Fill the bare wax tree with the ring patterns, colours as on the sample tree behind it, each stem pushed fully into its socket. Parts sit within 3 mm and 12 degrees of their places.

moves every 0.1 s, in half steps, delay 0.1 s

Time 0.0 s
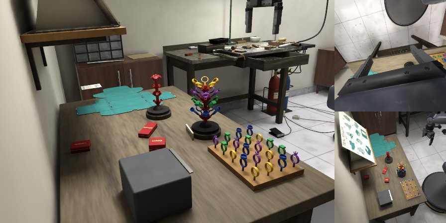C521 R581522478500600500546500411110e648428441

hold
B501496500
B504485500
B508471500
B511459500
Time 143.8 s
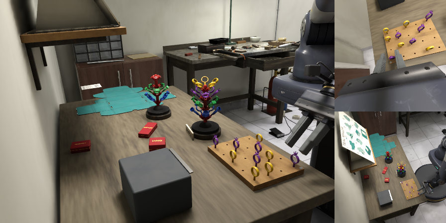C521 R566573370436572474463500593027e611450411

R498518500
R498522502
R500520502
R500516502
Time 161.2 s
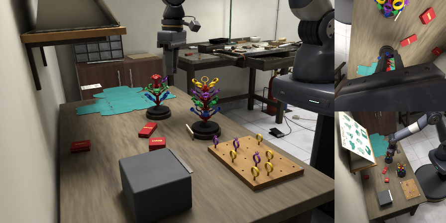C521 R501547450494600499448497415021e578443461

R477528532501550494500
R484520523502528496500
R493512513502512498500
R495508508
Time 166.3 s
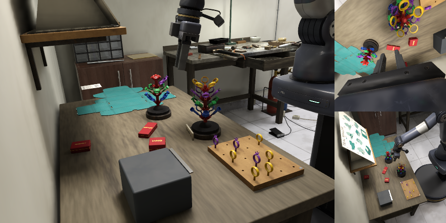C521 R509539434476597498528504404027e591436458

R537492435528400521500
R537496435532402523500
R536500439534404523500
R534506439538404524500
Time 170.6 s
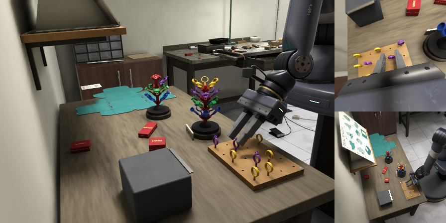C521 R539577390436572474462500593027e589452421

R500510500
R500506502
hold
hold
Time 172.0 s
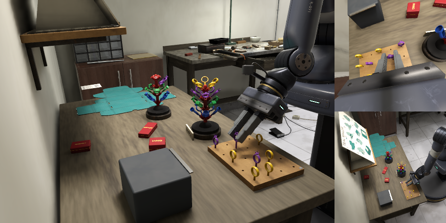C521 R539573390435572474463500593021e590451422

R482412520497514492500
R478422524495518489500
R475434528495522489500
R475438532495522489500
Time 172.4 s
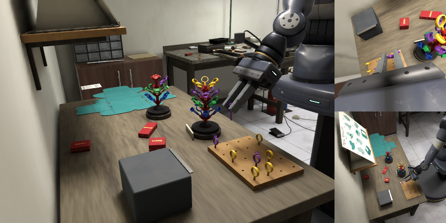C521 R535555393437575479474505596021e599439436

R472442539493524487500
R469442547489528485500
R462440563488534481500
R458444578484538478500
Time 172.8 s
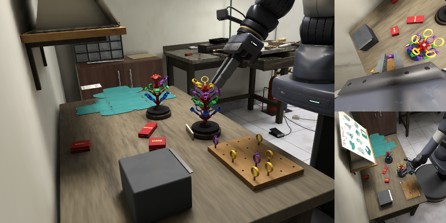C521 R528542402442580486494513599021e604433447

R452452598480544474500
R448460615481550472500
R445474627481552472500
R447488629483552472500
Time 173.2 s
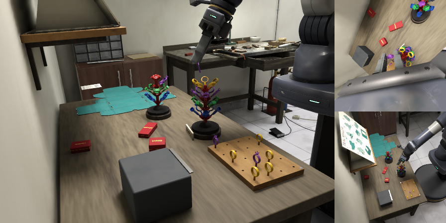C521 R516532425455589493532524592021e606431458

R449502628484552474500
R451512630486554475500
R451524630489556473500
R449532630489558473500
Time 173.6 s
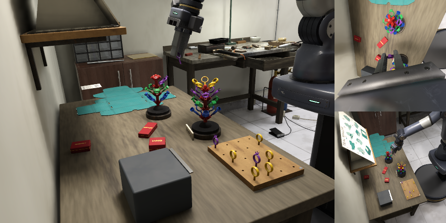C521 R505533452471596496569523568021e596433464

R446542617491560473500
R448552603493562471500
R453560568496558476500
R460558534500550480500
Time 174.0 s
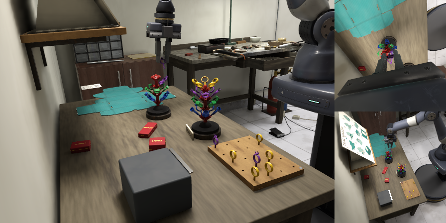C521 R493543476491600498595509529021e576444472

R473548507499534486500
R486536495501520494500
R497520492500508498500
R501508494
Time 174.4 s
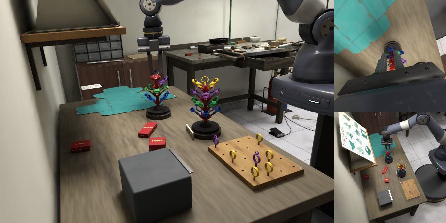C521 R488553478500600499600500506021e563454474

R502502496
hold
hold
hold
hold
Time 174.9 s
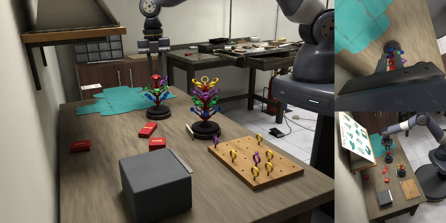C521 R488554477500600498600500507021e563455474

hold
R502498498
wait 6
R500500498
R500504496
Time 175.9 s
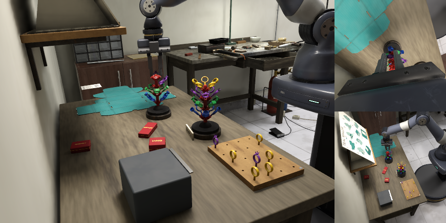C521 R488554477500600498600500507021e563455474

R501504494
R502504496
R502504496
R502504496
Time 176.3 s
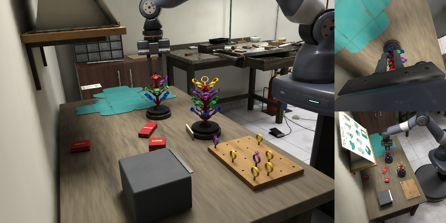C521 R488555476500600498600500507021e562455473

hold
hold
hold
R502502496
R501506494
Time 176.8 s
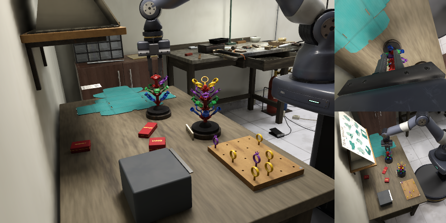C521 R488555475500600498600500507021e562456473

R501506492
R503504494
R502502496
R502502496
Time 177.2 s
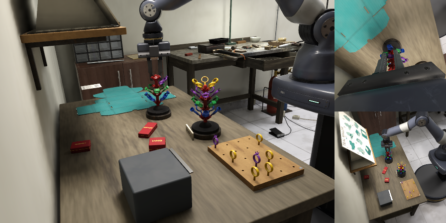C521 R488557474500600499600500507021e562456472

hold
hold
hold
R502500500500500500506
hold
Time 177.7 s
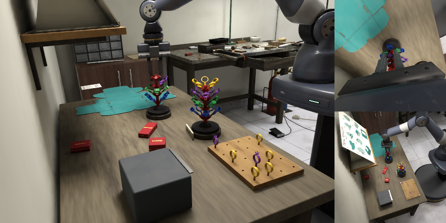C521 R488557474500600499600500507021e561456472

hold
hold
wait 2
R501482506
R501466512
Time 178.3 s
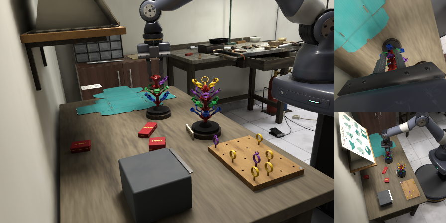C521 R488557474501600499600499507027e561456472

R503456508500496502500
R508454497500490504500
R522454464499476510500
R535456431498460516500
